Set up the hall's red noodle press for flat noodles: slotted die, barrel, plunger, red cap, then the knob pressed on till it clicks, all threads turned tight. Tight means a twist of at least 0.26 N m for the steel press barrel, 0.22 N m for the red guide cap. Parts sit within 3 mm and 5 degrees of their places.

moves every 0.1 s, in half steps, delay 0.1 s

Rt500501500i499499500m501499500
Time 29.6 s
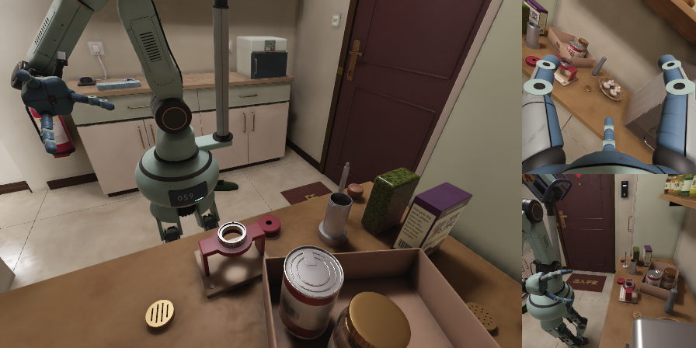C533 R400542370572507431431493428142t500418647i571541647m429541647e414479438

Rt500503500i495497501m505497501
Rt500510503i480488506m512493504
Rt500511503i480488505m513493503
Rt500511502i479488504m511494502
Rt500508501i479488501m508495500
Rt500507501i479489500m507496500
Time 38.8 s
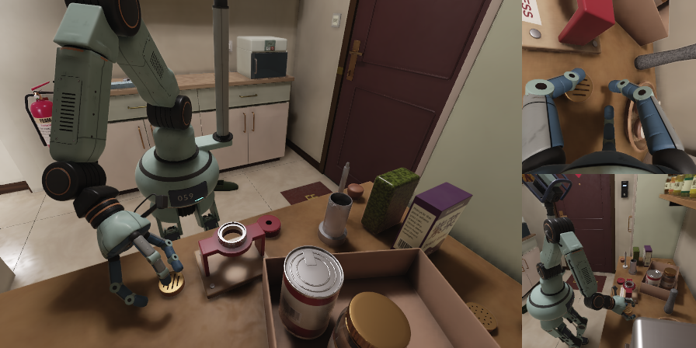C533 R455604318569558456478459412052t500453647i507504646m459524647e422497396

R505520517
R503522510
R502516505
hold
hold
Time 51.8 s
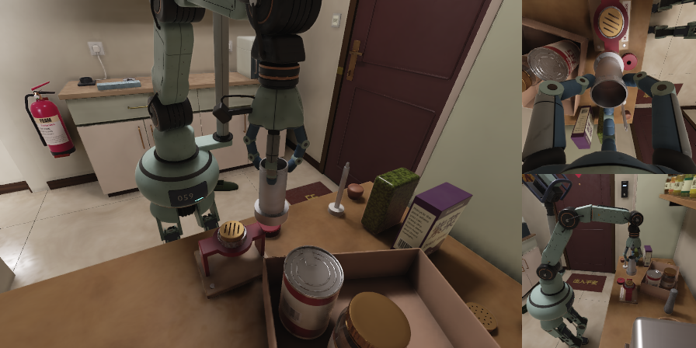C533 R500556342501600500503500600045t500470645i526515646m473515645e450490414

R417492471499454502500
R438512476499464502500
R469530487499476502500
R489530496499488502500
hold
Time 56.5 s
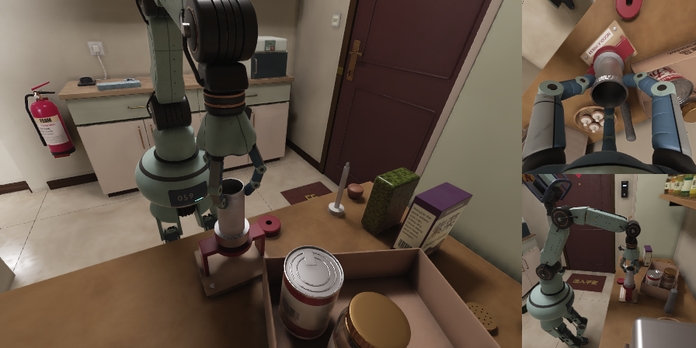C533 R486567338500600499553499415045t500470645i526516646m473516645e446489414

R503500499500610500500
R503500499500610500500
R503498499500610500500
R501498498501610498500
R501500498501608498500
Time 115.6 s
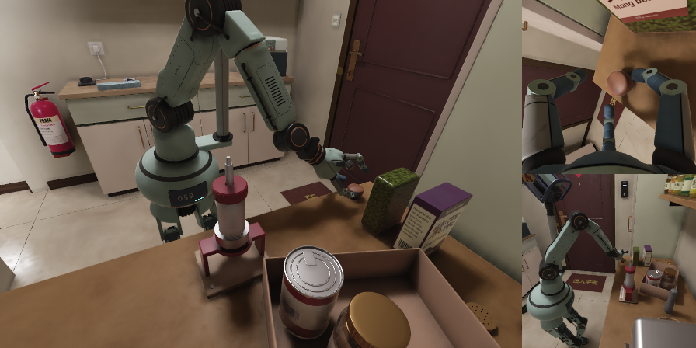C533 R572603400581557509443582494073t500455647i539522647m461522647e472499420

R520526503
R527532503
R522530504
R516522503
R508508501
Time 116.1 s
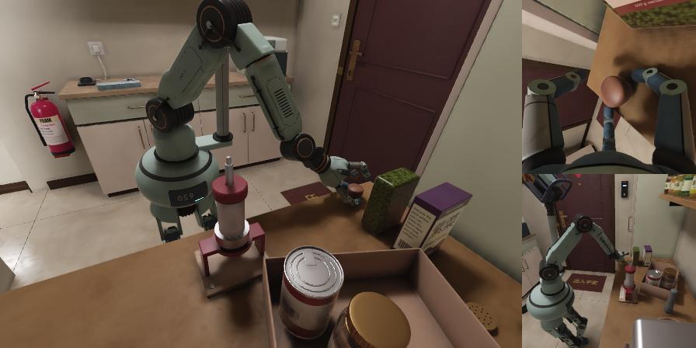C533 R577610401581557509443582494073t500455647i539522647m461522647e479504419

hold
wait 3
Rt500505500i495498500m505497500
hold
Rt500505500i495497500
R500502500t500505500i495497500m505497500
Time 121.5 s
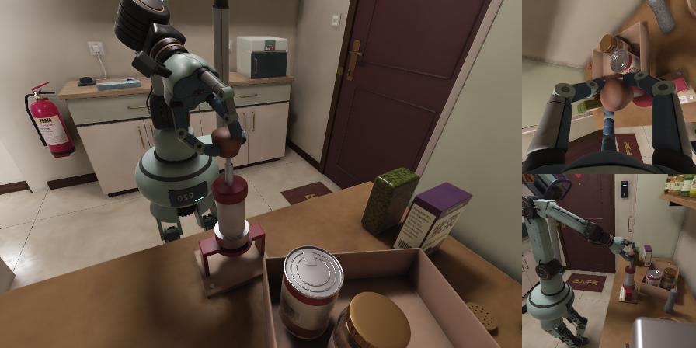C533 R487539336562557446457582538037t500484645i528515646m473516646e427477451

hold
R500502500
R501506503
R501508503
R501510503
R500512500
R500512500t500513494i478491492
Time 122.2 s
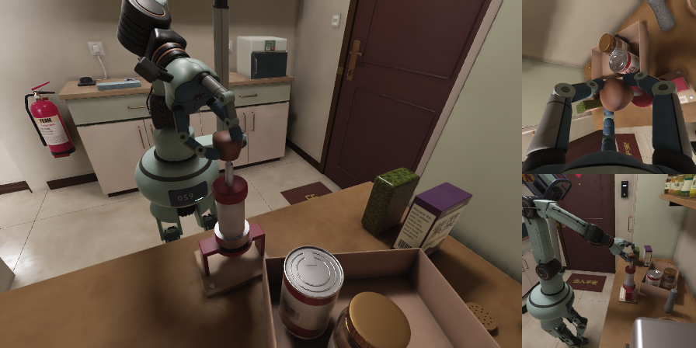C533 R488541336562557446457582538037t500484645i528515646m473516646e427477450

R500510500
R500510500
R500510500
R500512500
R500512500
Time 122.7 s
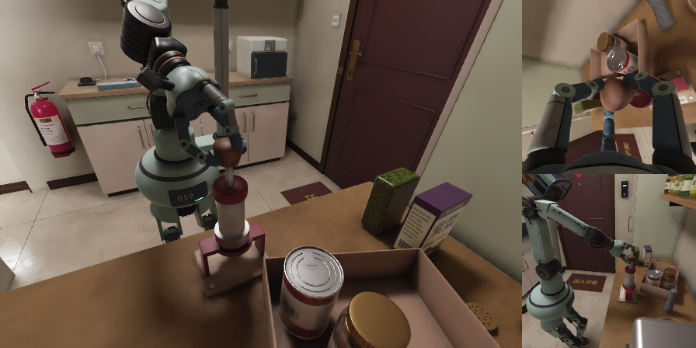C533 R488544336562557446457582538037t500484645i528516646m473516646e427477449

R500500500
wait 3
Rm523491490
hold
Rt500512494i479491492m522491491
Rt500506498i490496497m511495497
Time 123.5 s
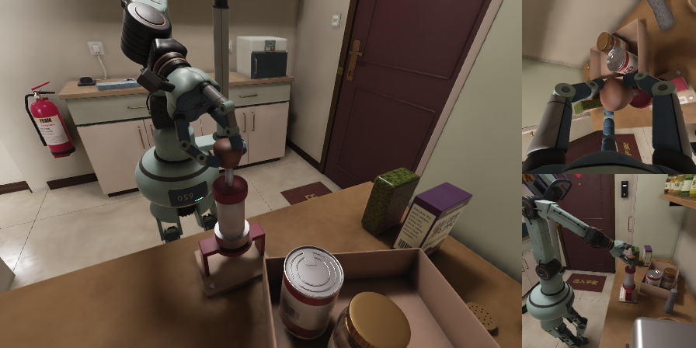C533 R488544336562557446457582538037t500484646i528516646m473516646e427477449

Rt500499500i500500501m500499500
Rt500498500i502501500m498501500
Rt500496500i503502500m497502500
R494500506t500484500i507505500m493505500
R481500517t500482500i508506500m492505500
R472502524t500488500i503503500m497502500
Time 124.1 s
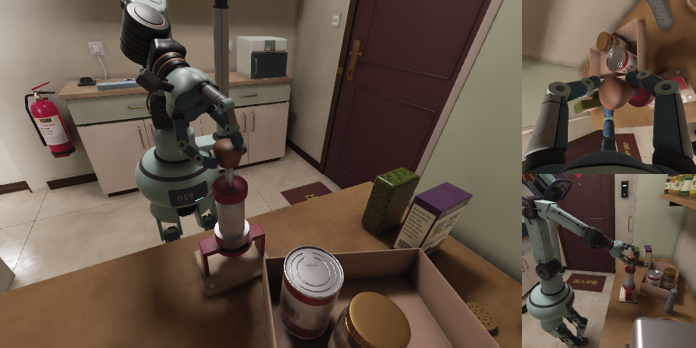C533 R486544338562557446457582538057t500469646i534520647m466519646e427477451

R470506525i498499500m502499500
R479510518i494496500m505497500
R491514507i495497500
R497516501
R500516500
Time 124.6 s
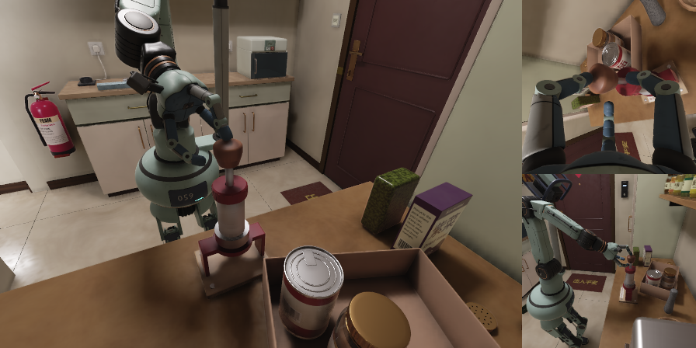C533 R481547342562557446457582538055t500464646i531518647m469518646e426477455

R500518500
R501520498
R501522496501500503500t500506500
R503524497t500510499
R503522499t500513499
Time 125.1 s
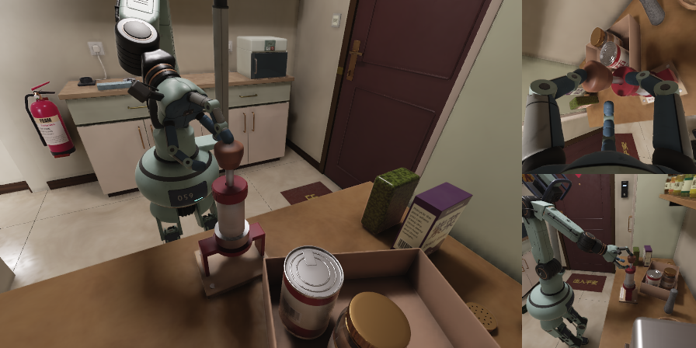C533 R481549342562556445458583536061t500455648i530518647m469517646e427477454

Rt500516498
R506518496t500519498
Rt500521497
Rt500523497
Rt500525496
Rt500526495
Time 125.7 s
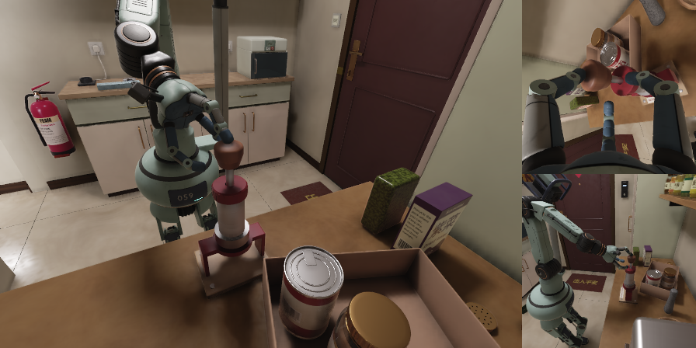C533 R480549342562555444459584536061t500455648i530518647m469517646e427477454

Rt500527494
Rt500528494
R506512496t500525494i503502500m497502500
R506498496t500525494
R509488493
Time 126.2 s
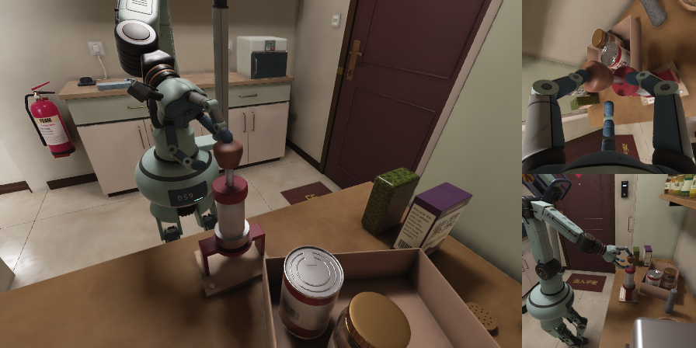C533 R481548342562555445458584536058t500461647i532518647m468518646e426477455

R515486486t500519494
R522492480t500512496
R528502476t500505498
R524506481t500499500
R515508488t500492503
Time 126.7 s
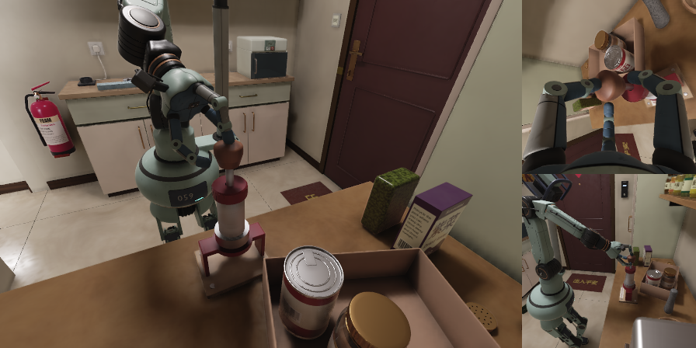C533 R485545338562557445457582537048t500482640i533519647m466519646e427477451

Rt500486506
R509510493t500482507
Rt500485505
Rt500491502
Rt500496500
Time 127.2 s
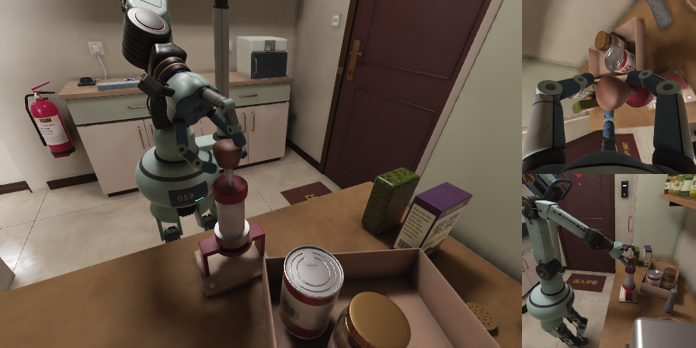C533 R487546337561557446457582538060t500463647i533520647m466519646e427477449

R501500498t500506499i496497500m504498500
R504504495t500506499
R504504495t500505500i496497500m504498500
Rt500504500i496498500m504498500
R500498500t500501500i498499500m501499500
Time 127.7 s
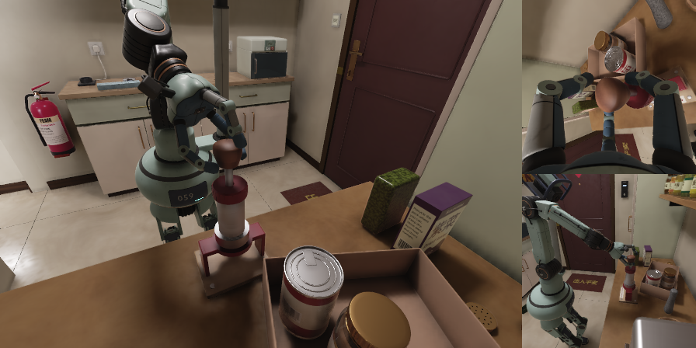C533 R487546336561558446457582538052t500467646i530517647m470517646e428477449

R500494500t500504499i494497498m506497499
R500492500t500501500i498499500m502499500
R500490500t500503499i496498499m504498499
Rt500505499i492496498m507496498
R500502500t500508498i489494496m511494496
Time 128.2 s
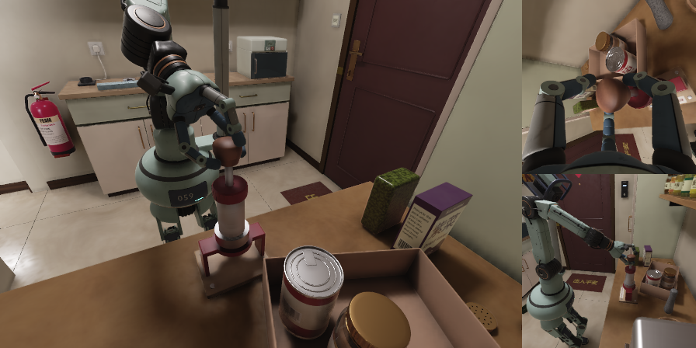C533 R487544336561557446457582538045t500471646i527515646m472516646e427477449

R500508500t500498501i500501500m501500500
R500510500i501502501
R499508502t500495502
R499504502t500498501m501501501
hold
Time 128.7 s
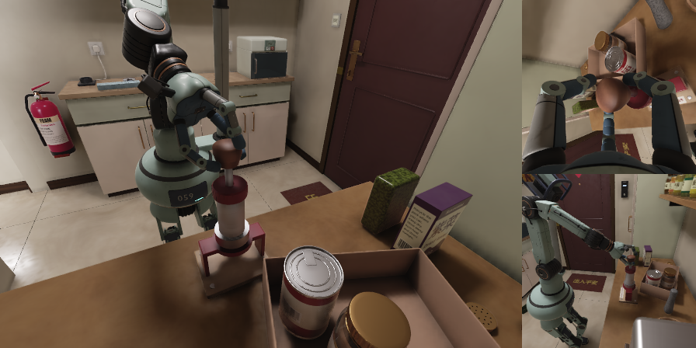C533 R487546336561558446457582538046t500470647i528516647m473515646e427477449

Rm502500501
Ri498500500m502500500
Rt500489499i509507499m491506499
R500500500499498502500t500487500i513509499m487509499
Rm488508499
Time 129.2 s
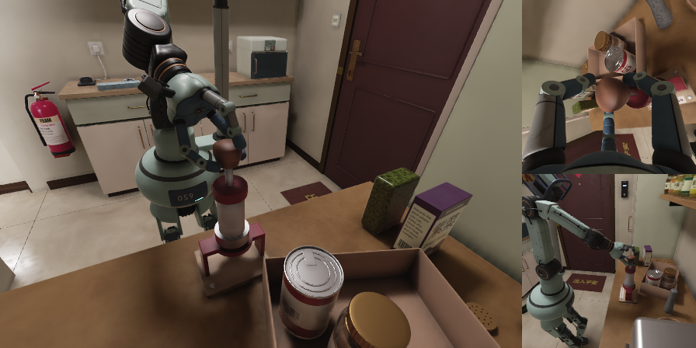C533 R487546337561558446456582538055t500464647i531518647m469518647e427477449

R501500498t500495500i505502500m495503500
R497496501m499500500
R490486509m501499500
R481472517
R472458524
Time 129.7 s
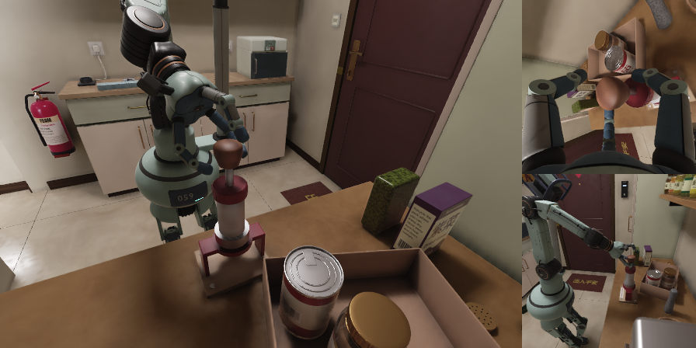C533 R486545337561558446456582537073t500456647i539522646m461523647e427477450

R468450529
R467448528
R472454526
R479466518500500500500
R488480511
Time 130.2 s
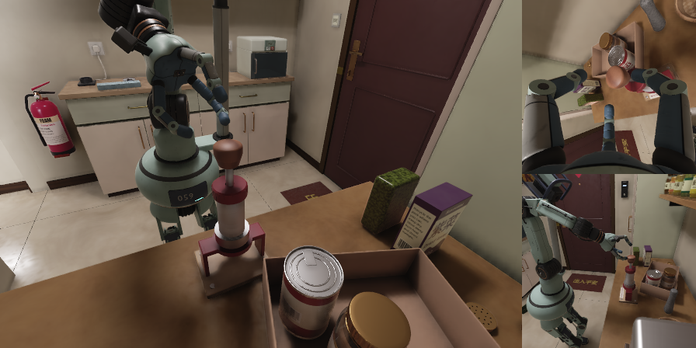C533 R478532345561558446456582537072t500456647i538522647m462523647e425477463

hold
hold
hold
R500500500
hold
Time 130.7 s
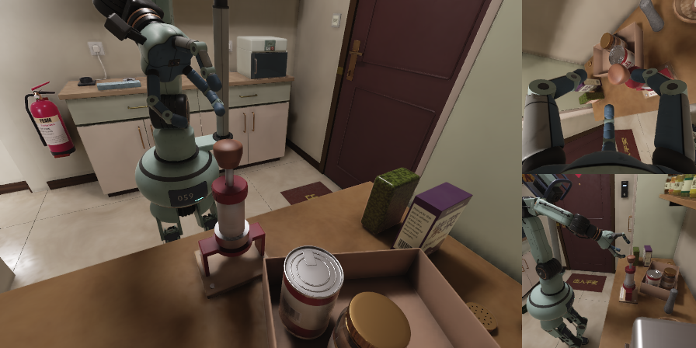C533 R476530346561558446456582537072t500456647i538522647m462523647e425477465

hold
hold
hold
hold
hold
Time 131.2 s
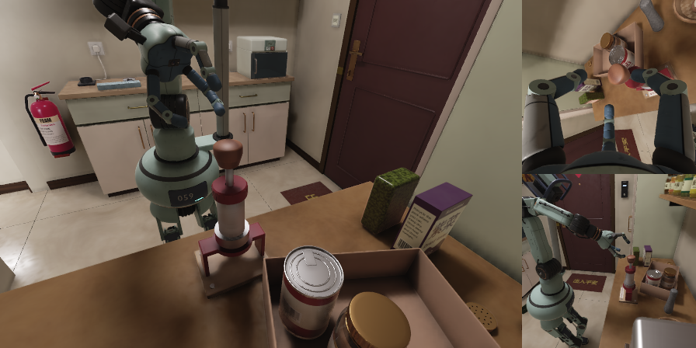C533 R476530346561558446456582537072t500456647i538522647m462523647e425477465

done
